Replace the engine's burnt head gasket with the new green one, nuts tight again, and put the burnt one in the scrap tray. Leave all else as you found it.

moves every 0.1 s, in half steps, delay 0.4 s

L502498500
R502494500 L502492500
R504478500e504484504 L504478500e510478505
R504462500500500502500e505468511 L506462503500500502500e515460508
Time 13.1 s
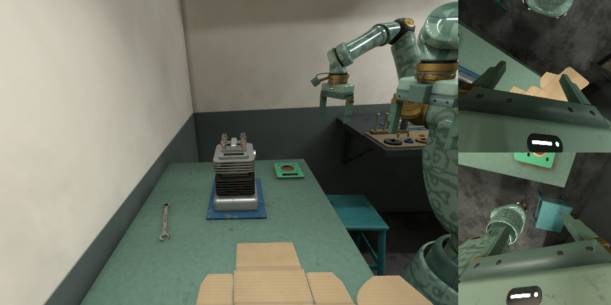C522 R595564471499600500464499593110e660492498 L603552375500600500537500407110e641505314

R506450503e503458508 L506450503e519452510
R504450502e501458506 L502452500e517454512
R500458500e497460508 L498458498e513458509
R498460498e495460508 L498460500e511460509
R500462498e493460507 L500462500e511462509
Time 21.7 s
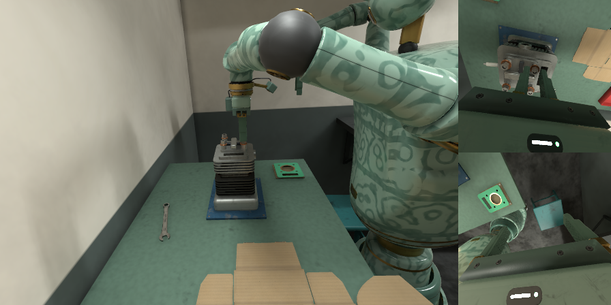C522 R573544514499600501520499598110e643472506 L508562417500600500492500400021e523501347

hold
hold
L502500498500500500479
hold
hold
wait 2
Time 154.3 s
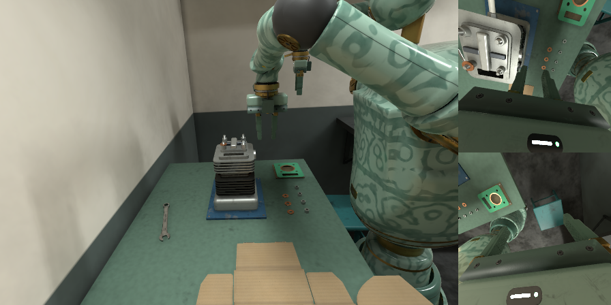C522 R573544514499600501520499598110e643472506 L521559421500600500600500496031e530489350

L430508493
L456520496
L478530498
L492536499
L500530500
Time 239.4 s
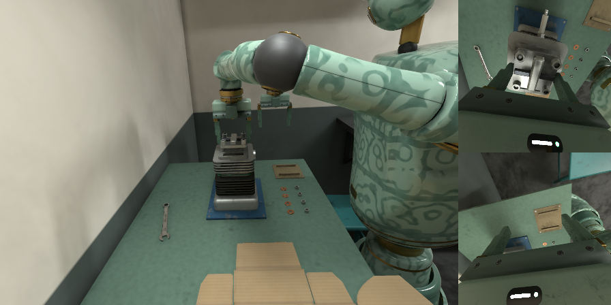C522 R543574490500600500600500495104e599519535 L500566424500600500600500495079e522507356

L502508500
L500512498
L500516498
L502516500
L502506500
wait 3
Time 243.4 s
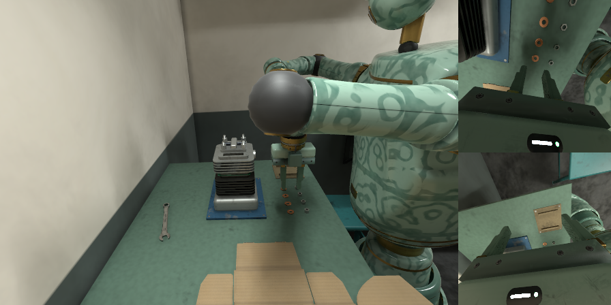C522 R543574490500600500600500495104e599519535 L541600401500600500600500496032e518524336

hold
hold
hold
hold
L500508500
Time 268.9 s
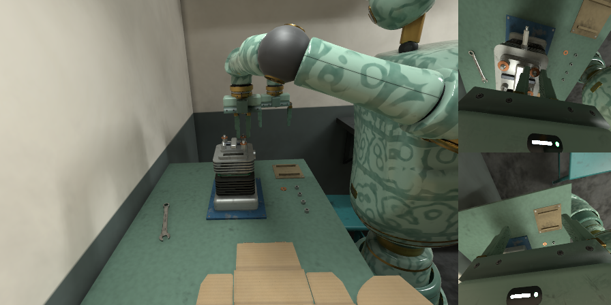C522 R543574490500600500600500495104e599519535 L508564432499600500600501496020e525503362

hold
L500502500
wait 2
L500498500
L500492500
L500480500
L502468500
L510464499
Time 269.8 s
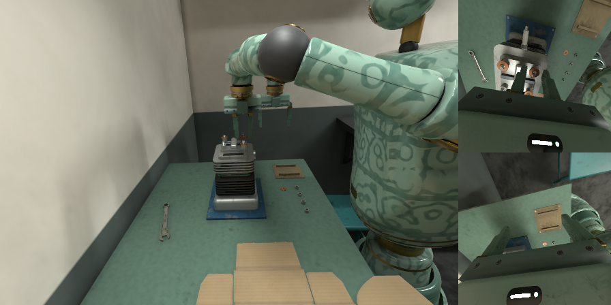C522 R543574490500600500600500495104e599519535 L508565432499600500600501496031e525503362

L522468500
L542482500
L566502503
L574526503
L570550503
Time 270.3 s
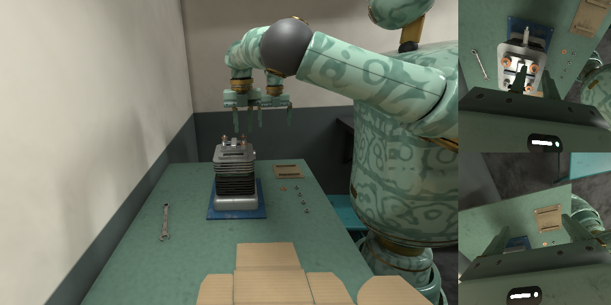C522 R543574490500600500600500495104e599519535 L509559432499600500600501496031e526500362

L560568502e485538505
L550580501e483550510
L542588500
L536592502
L534594501
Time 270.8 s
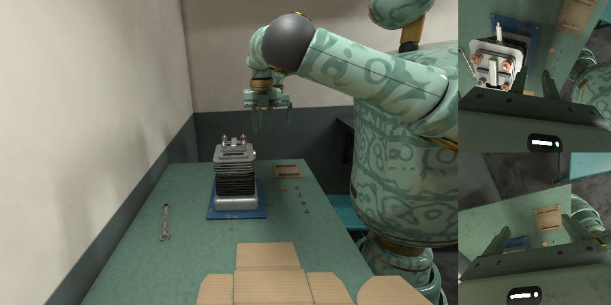C522 R543574490500600500600500495104e599519535 L527564433499600500600501496031e525503361

L534596499
L528590501
L524582500
L518564500
L512540499
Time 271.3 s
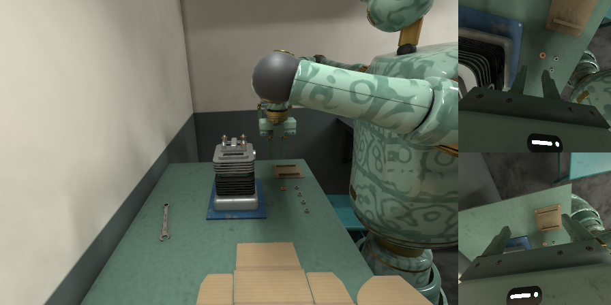C522 R543574490500600500600500495104e599520535 L537590434499600500600501496031e522518366

L506520501
hold
hold
hold
hold
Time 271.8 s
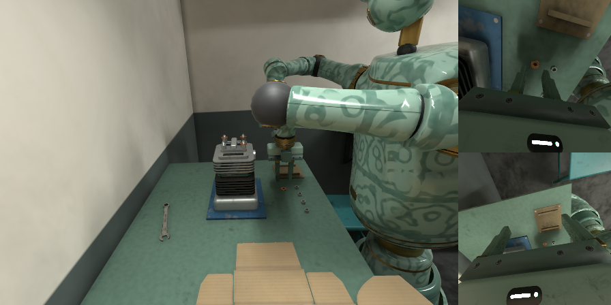C522 R543574490500600500600500495104e599520535 L542608434500600500600500496031e522527370

hold
L500508498
L500520498
L500530500
L500532500
L500526500
L500516500
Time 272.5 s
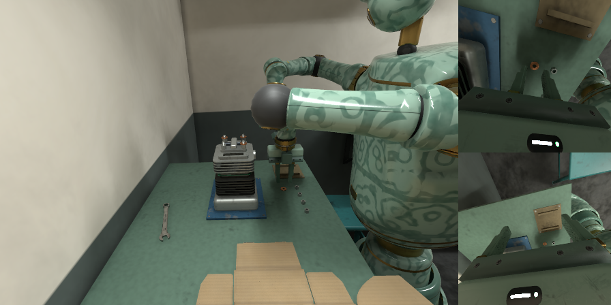C522 R543574490500600500600500495104e599520535 L542610434500600500600500496031e522529370

hold
hold
hold
L500502500500500500469
hold
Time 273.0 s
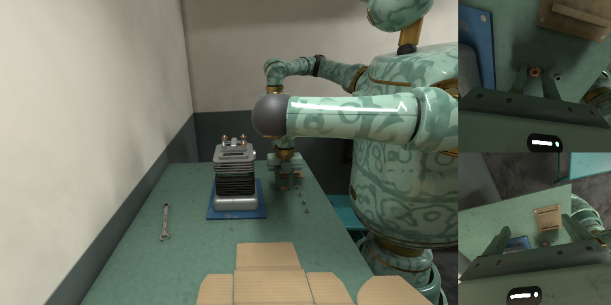C522 R543574490500600500600500495104e599520535 L542616434499600500600501496031e522533371

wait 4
L500498500
L500490500
L500476498
L500462498
L496446498
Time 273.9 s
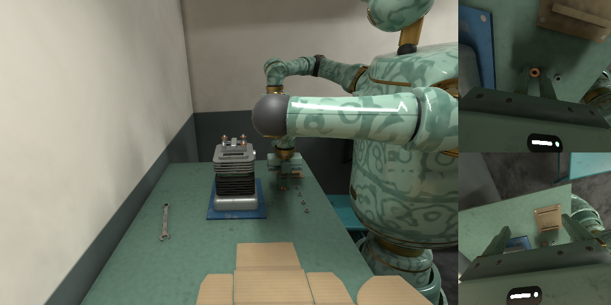C522 R543574490500600500600500495104e599520535 L542616434500600500600500496020e522533371

L488430495
L479416492
L473404491
L471400491
L471398489
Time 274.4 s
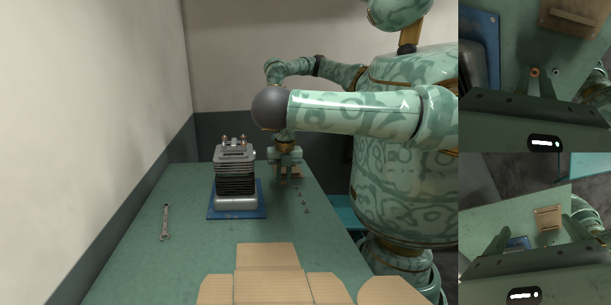C522 R543574490500600500600500495104e599520535 L541606434499600500600501496020e522524368

L467400489
L461404488
L455412485
L446420480
L432438477
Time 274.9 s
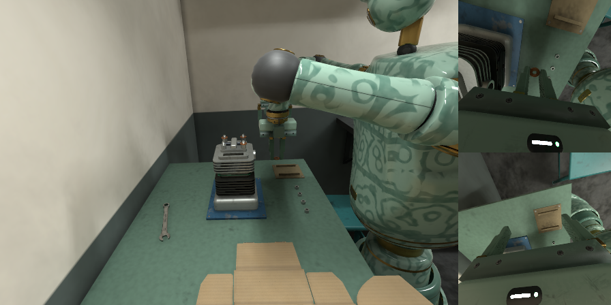C522 R543574490500600500600500495104e599520535 L533579431499600501600501496020e523508360

L418460474
L408480471
L401494468
L408506471
L426514476
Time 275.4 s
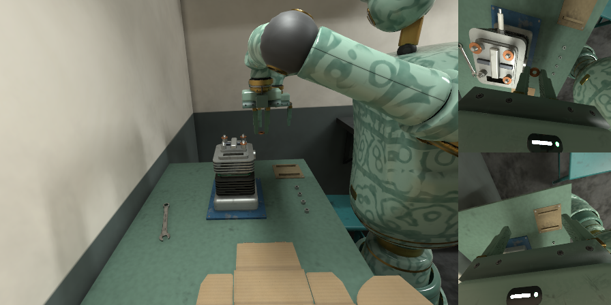C522 R543574490500600500600500495104e599520535 L518558426500600500600500496020e525498353

L451518485
L477518492
L494512497
L500504500
hold
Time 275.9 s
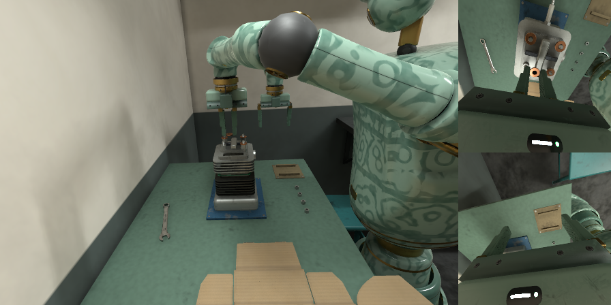C522 R543574490500600500600500495104e599520535 L496558418500600500600500496020e524501352

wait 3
L502500500
L502502500
L502504498
L502506498
L500506500
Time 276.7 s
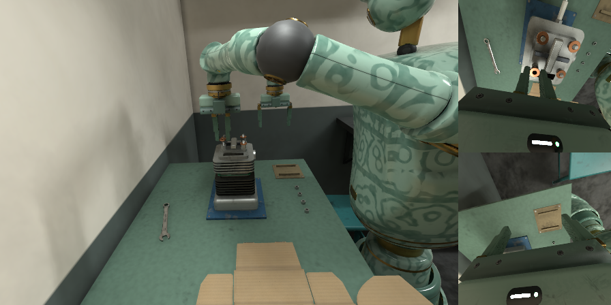C522 R543574490500600500600500495104e599520535 L492560417500600500600500496020e523502352

L500504500
hold
hold
hold
hold
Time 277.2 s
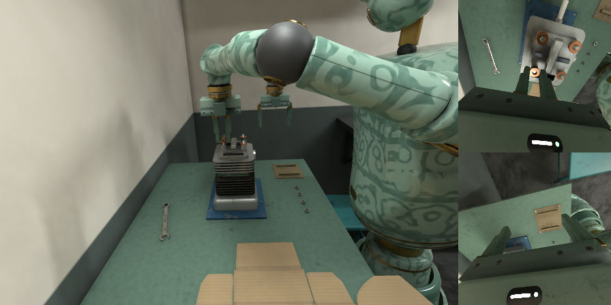C522 R543574490500600500600500495104e599520535 L493562417500600500600500496020e523503352

hold
L500504500
L502510500
L502512500
L500508498
L500504498
hold
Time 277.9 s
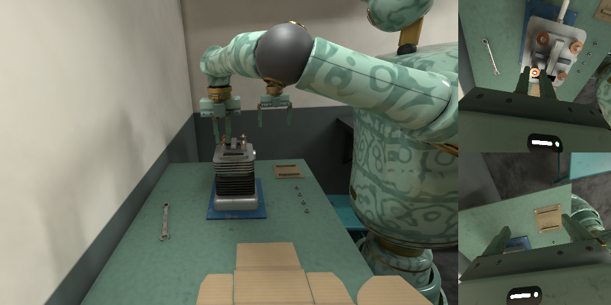C522 R543574490500600500600500495104e599520535 L493563417500600500600500496020e523504352

hold
L500504498500500500511
hold
hold
hold
hold
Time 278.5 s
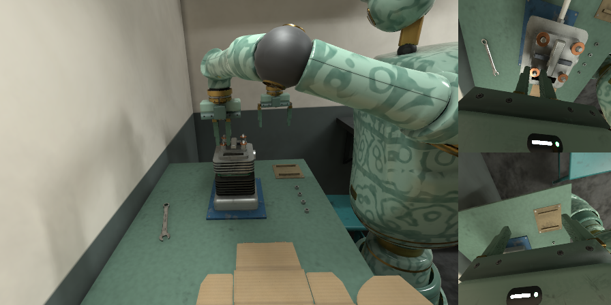C522 R543574490500600500600500495104e599520535 L493565417500600500600500496031e522505351

hold
L500498500
L500490500
L502476500
L502464498
L513462495500498500500
L531468491500492500500
L556480484500486500500
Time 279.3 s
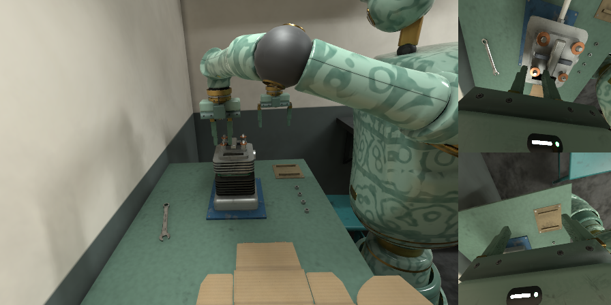C522 R543574490500600500600500495104e599520535 L493562417500600500600500496031e523503352

L581492474500480500500
L596504469500474500497
L600512468498472498500
L593528471498474498500
L581550474500474498500
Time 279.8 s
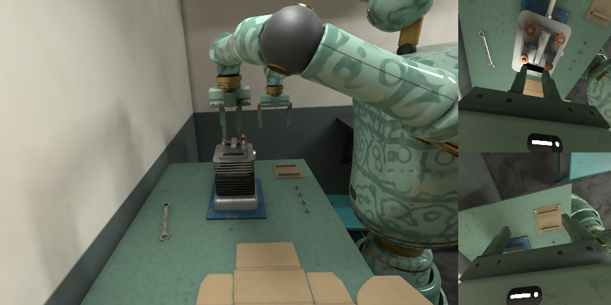C522 R543574490500600500600500495104e599520535 L502556415499600500600501504031e525499347

L571570477500472498500
L562582480500472498500
L560588482500474498497
L560588482498474498497
L560588482500472500500e483562512
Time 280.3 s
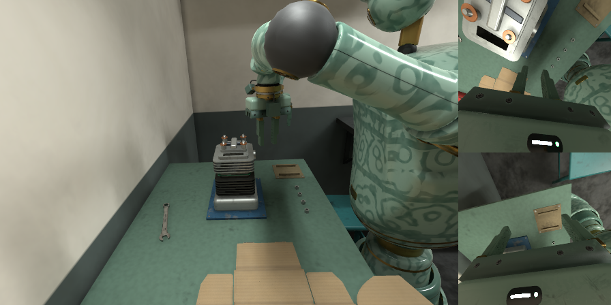C522 R543574490500600500600500495104e599520535 L528566407499600500595501532028e523501335

L558588482500472500500
L556584482500474500500
L550580483500478500500
L537562488500482500500
L523540494500490500500
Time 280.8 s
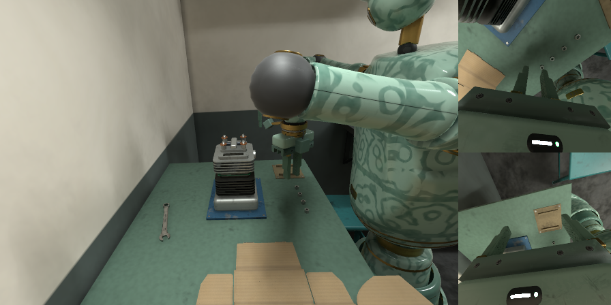C522 R543574490500600500600500495104e599519535 L543589403499600500585501553025e519513337

L510520497500496500500
L504506498
hold
hold
hold
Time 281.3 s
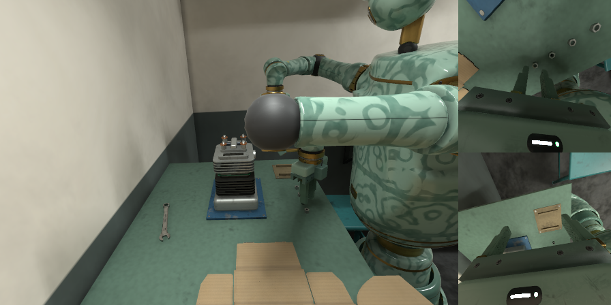C522 R543574490500600500600500495104e599519535 L553606400499600500575501566025e517528342

L500500500
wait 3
L500504500500498500500
L500512500500496500500
L500522500500494500500
L500530500500492500500
L500528500
L500524500
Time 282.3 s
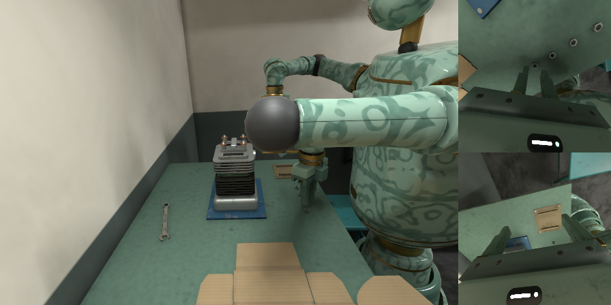C522 R543574490500600500600500495104e599519535 L553607400500600500574500567025e517530342

L502516500
L502508500
L500504500
L500502498500498500500
hold
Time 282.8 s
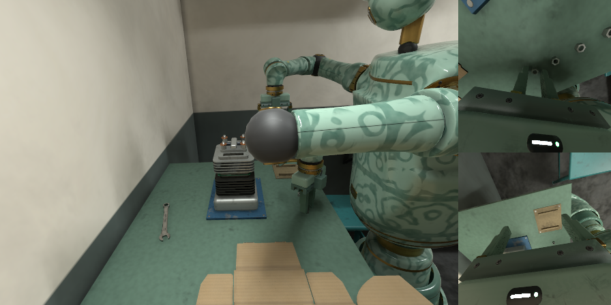C522 R543574490500600500600500495104e599519535 L553614400500600500572501570025e517535343

L500498500
hold
hold
L502500500500500500475
hold
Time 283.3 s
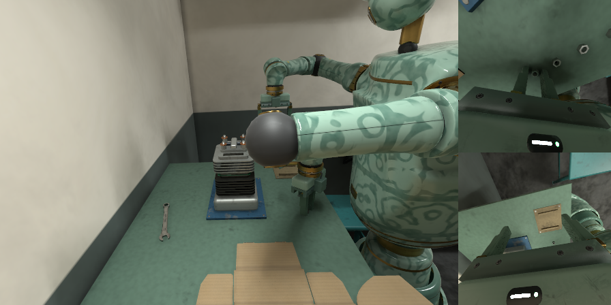C522 R543574490500600500600500495104e599519535 L553615400500600500571500570025e517535343

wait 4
L500498498
L500492498
L500484500
L500470500500498500500
L498458502500492500500
